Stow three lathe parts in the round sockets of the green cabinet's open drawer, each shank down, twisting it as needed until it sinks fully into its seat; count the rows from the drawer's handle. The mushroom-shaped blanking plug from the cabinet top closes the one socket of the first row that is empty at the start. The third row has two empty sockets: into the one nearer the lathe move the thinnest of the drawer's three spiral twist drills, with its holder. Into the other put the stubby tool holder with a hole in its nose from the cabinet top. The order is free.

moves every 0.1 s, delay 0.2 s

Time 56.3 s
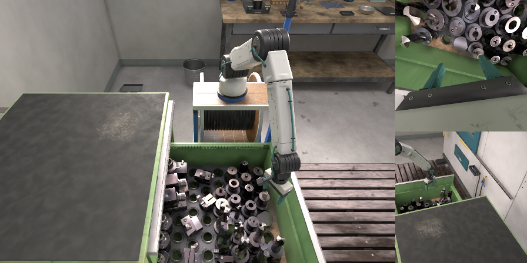C545 R580729384500600500450500587079

hold
R500500500
hold
hold
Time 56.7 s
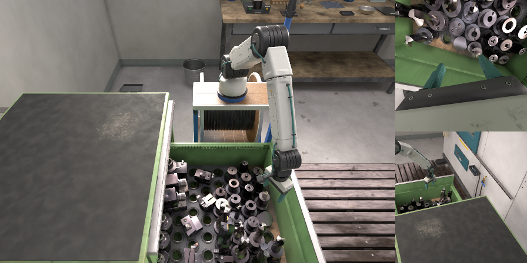C545 R579727384500600500450500587079

hold
hold
hold
hold
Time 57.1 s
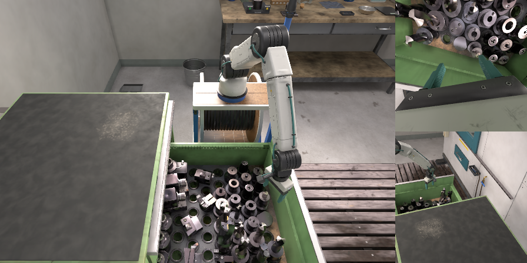C545 R579727384500600500450500587079

hold
hold
hold
hold
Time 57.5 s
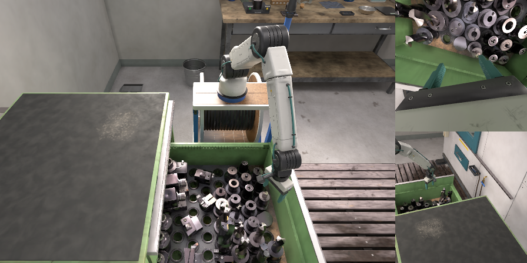C545 R579727384500600500450500587079

done
